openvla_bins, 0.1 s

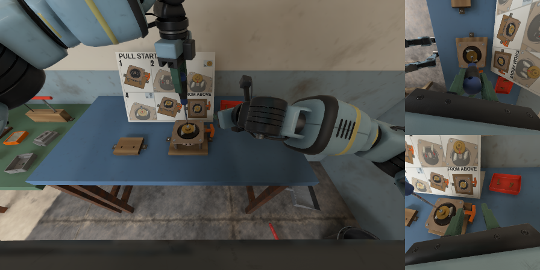R 71 -71 475, -28 -16 95, 94 -27 23, 40. L -63 -149 400, 1 64 77, 26 -74 62, 33. Base. Head 0 50. Camera 473, 0 -64 -76

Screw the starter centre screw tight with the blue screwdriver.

128 128 128 128 128 128 93 128 129 128 127 100 94 55 128 128 128 128 128
